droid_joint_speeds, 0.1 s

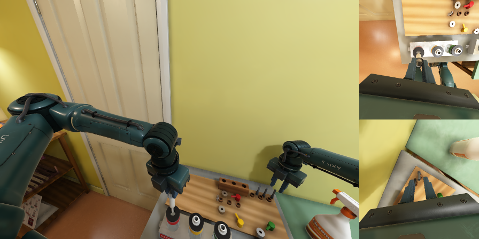R joints 87 32 -105 58 -83 74 -109, 591 -274 92, 0 0 -100, -71 -70 0, 24. L joints 109 44 -102 132 94 -79 73, 340 127 231, 13 -3 -99, -26 -97 0, 16. Torso joints 329. Base. Camera 117 28 587, 86 28 -42, 31 -95 0

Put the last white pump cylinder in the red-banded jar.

[-0.01, -0.01, 0.00, -0.02, 0.00, 0.00, -0.01, 0.78, -0.20, -0.01, -0.15, 0.01, -0.30, 0.12, 0.04, 0.91, -0.001, 0.000, 0.000, 0.00]
